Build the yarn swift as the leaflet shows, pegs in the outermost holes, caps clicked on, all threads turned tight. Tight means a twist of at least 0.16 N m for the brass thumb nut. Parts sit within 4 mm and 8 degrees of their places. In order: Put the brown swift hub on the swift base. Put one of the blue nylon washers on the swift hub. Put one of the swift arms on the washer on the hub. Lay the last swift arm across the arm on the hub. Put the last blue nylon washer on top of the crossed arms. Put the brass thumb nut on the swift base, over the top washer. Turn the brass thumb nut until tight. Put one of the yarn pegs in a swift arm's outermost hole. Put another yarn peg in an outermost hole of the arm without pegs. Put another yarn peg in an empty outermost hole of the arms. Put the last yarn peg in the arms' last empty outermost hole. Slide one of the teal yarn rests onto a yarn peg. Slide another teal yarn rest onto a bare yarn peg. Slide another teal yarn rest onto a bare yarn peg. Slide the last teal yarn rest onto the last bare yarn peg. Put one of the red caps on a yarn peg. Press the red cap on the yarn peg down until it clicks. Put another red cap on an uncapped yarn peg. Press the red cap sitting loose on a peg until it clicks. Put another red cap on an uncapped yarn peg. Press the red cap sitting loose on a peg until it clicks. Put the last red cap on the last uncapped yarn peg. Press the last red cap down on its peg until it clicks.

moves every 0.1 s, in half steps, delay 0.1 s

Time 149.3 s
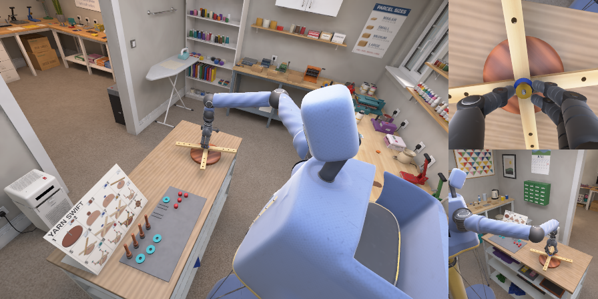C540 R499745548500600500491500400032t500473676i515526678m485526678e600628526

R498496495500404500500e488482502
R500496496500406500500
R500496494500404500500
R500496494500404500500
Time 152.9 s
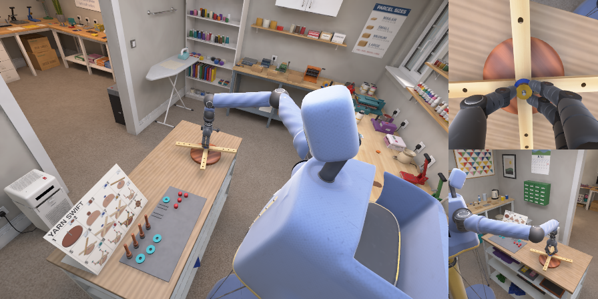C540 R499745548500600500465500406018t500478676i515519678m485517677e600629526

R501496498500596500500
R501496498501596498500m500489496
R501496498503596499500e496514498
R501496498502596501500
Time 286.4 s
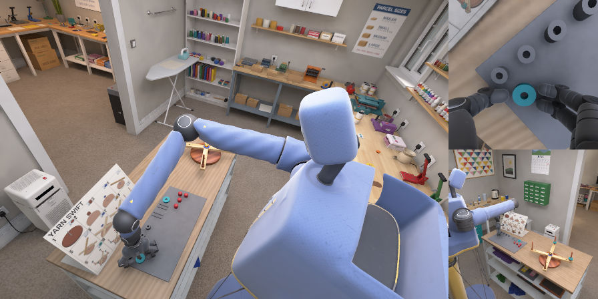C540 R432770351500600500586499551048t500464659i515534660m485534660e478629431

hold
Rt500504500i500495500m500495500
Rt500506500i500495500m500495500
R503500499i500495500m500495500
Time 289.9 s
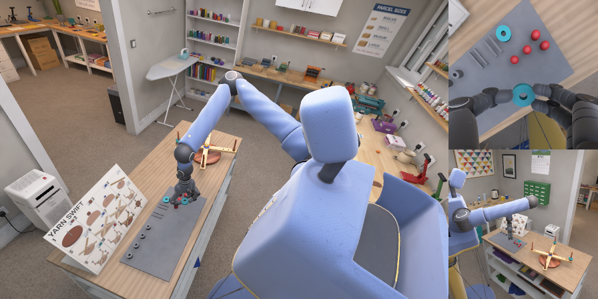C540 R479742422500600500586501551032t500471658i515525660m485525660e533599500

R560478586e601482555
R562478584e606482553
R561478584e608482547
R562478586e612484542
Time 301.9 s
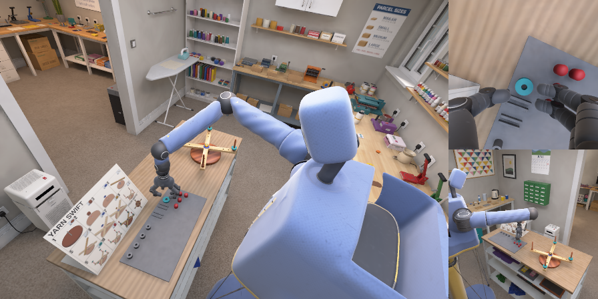C540 R445760436500600500600500502043t500467658i515532660m485532660e522629495

hold
R500496496
hold
hold
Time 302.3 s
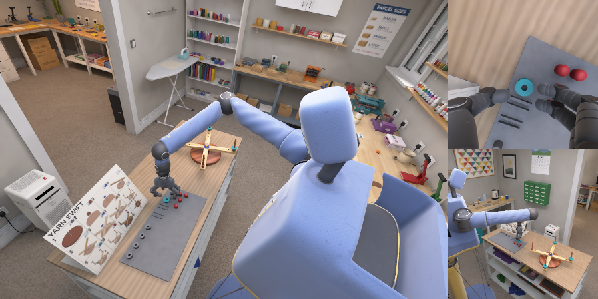C540 R445760436500600500600500502043t500467658i515532660m485532660e522629495

hold
hold
hold
R501500498
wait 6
R502510496i500499500
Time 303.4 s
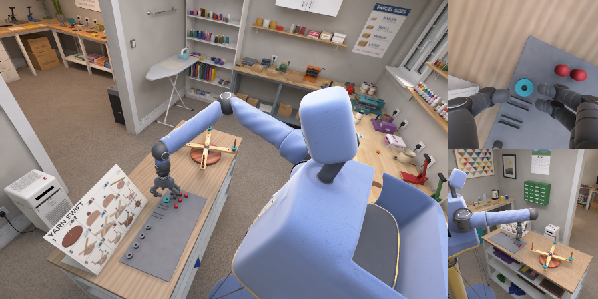C540 R445761436500600500600500502043t500467658i515532660m485532660e522630495

R502524494
R502534494
R502536496
R502530496
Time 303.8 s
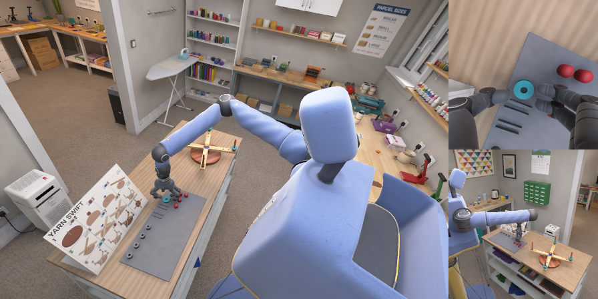C540 R445766436500600500600500502043t500467658i515532660m485532660e522633495

R502518496
R501506498
hold
Rt500506500i500496500m500496500
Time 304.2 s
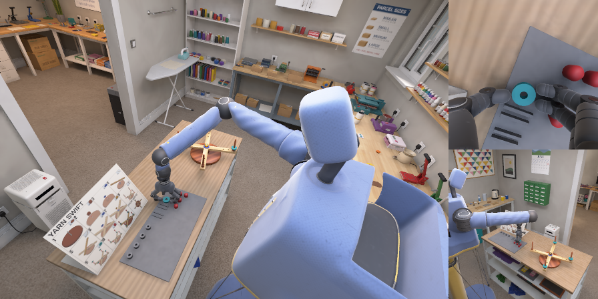C540 R446770436500600500600500502043t500467658i515531660m485532660e521636494

hold
Ri500496500m500496500
Ri500496501m500496501
Rt500498501i500500501m500496501
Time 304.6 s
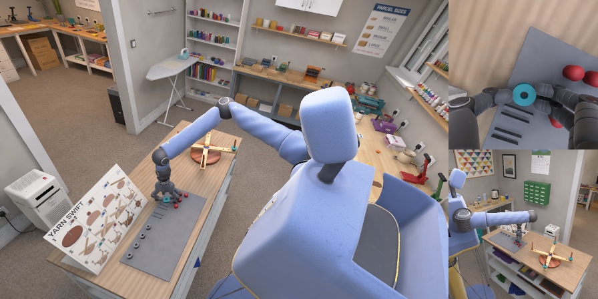C540 R445770436500600500600500502035t500471658i515529660m485529659e521636494

Rm500495500
Rt500498500i500501500m500495500
Rm500495500
Rt500501500i500499500m500501500
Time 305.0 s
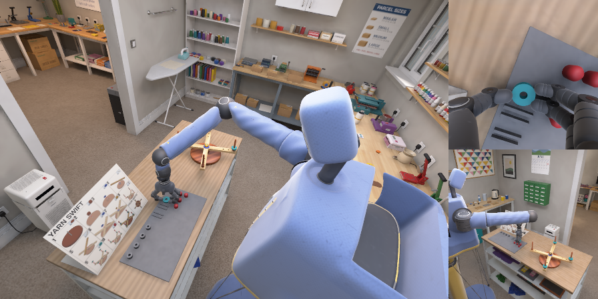C540 R446770436500600500600500502034t500470658i515528660m485524660e521636494

Rt500503499i500498499m500499499
Rt500505498i500496499m500498499
Rt500505498m500497499
Ri500496499m500496499
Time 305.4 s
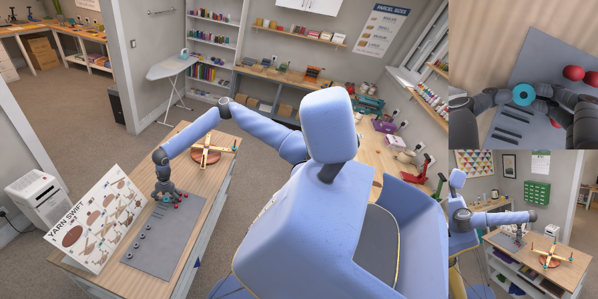C540 R446770436500600500600500502032t500472658i515528659m485524659e522636494

Rt500504499
hold
hold
R501492498i500496499
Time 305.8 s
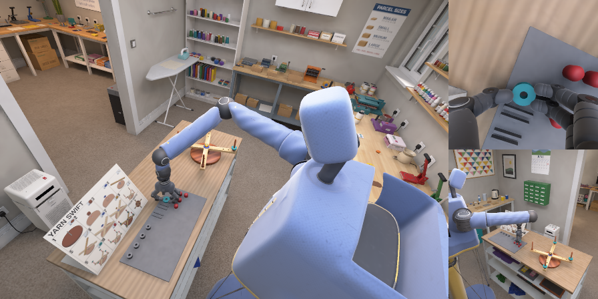C540 R446770436500600500600500502031t500472658i515527659m485523659e522636494

R501486498
R499480497t500503500i500497500m500498500
R502478496
R503470499t500503499
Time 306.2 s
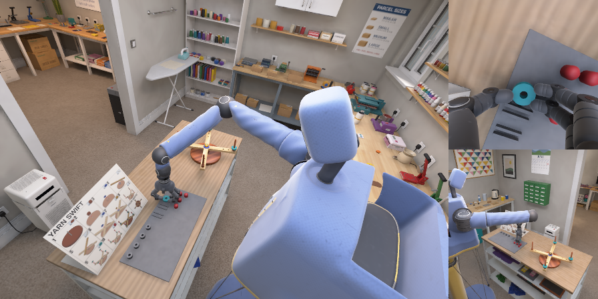C540 R446767436500600500600500502031t500472659i515527660m485523660e522634495

R507460503m500497499
R517444516e521460517
R533432531
R548432546
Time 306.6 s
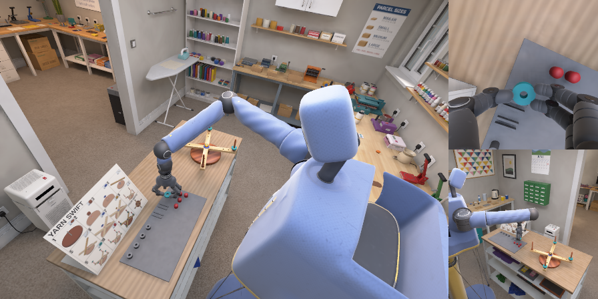C540 R449756440499600500600501502031t500472659i515527660m485523660e527625499

R560440553
R562442560t500504499i500496499
R563444561t500504498
R564446559t500505498m500496498e583460539
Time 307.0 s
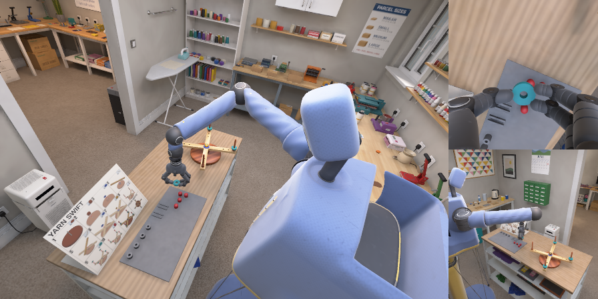C540 R463743454499600500600501502031t500472659i515527660m485523660e545617510

R562446558
R563446561i500496498
R563444561
R564448559
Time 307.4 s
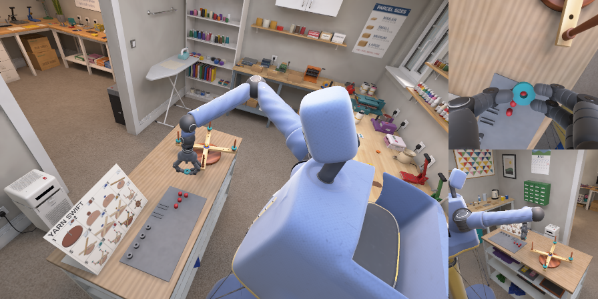C540 R477732467499600500600501502031t500472658i515527660m485523660e564609518

R560450558e581466519
R556452554e570446510
R548456546t500504499m500497499e561446504
R542466539t500503499i500497499m500498499e555466503
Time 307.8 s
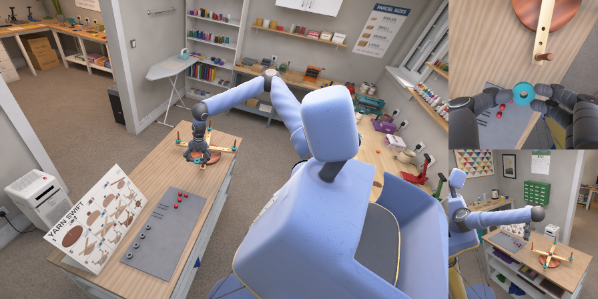C540 R489722480499600500600501502031t500472659i515527660m485523660e581598521

R536476532e548488505
R527486524e534500506
R520496515
R510502506
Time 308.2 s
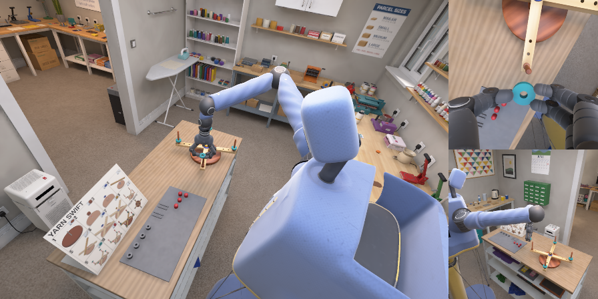C540 R495719486499600500600501502031t500472659i515527660m485523660e590597522

R503504499501500498500
hold
hold
R502498496
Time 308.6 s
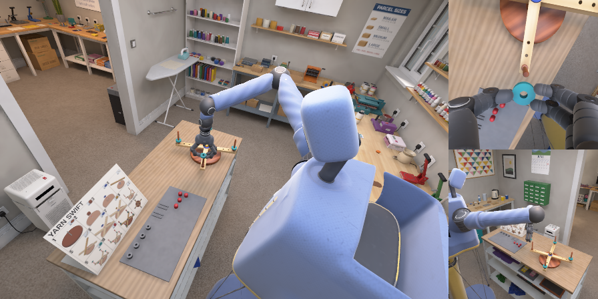C540 R495720487500600500600500502031t500472659i515527660m485523660e589597522

hold
hold
hold
hold
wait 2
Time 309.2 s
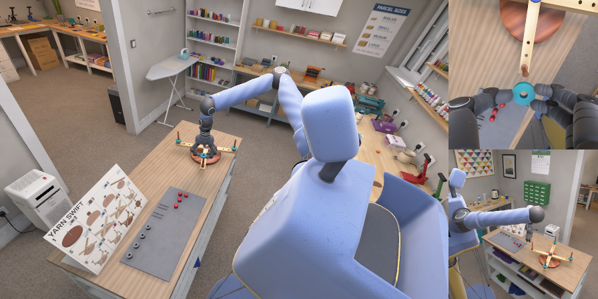C540 R495720487500600500600500502031t500472659i515527660m485523660e589597522

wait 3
R500498500
R500500504
R502504512499500502500
R502508520497500501500
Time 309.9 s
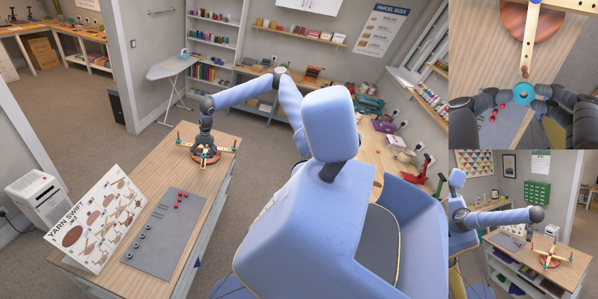C540 R495721488500600500600500502031t500472659i515527660m485523660e590598522

R504510526497500501500
R503508523
R503504514499500502500
R500500506
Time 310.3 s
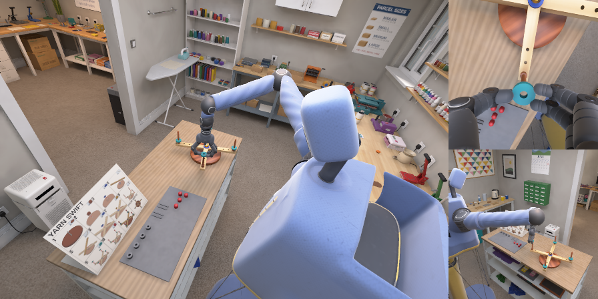C540 R496723494499600498600501502031t500472659i515527660m485523660e593600523

R500500500
R499504497
R499506497
R499508497
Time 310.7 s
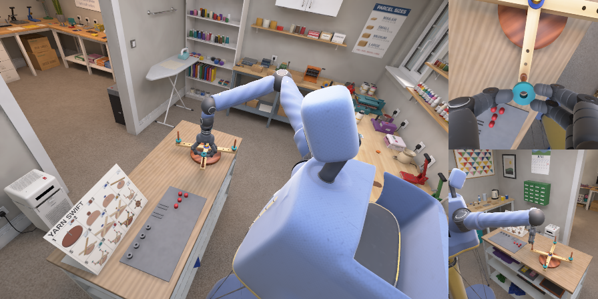C540 R496724494499600498600501502031t500472659i515527660m485523660e593601523

R502510496
R502510496
R502510496
R500508496
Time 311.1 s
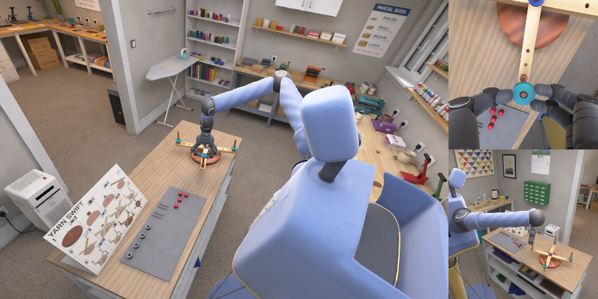C540 R496727494499600498600501502031t500472659i515527660m485523660e593602524

hold
R499498497
hold
hold
R502508496
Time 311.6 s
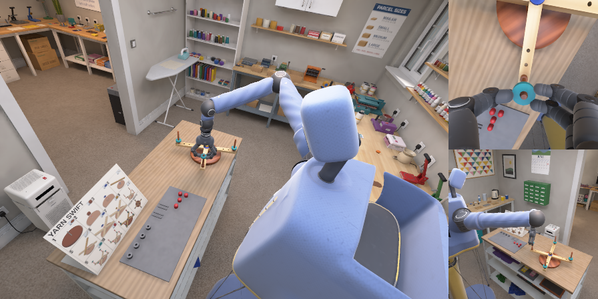C540 R496728494499600498600501502031t500472659i515527660m485523660e593603524

R502522496
R501536498e495518502
R499546497e490524502
R500550496e492528503
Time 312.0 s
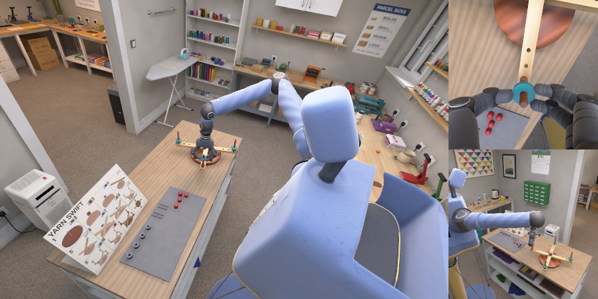C540 R496736494499600498600501502031t500472659i515527660m485523660e591607524

R501546498
R501538498
R502530496
R500518496
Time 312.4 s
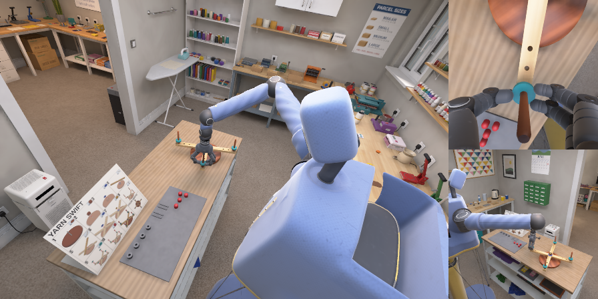C540 R496745494499600498600501502031t500472659i515527660m485523660e589612524

R500510496
hold
R501500498
hold
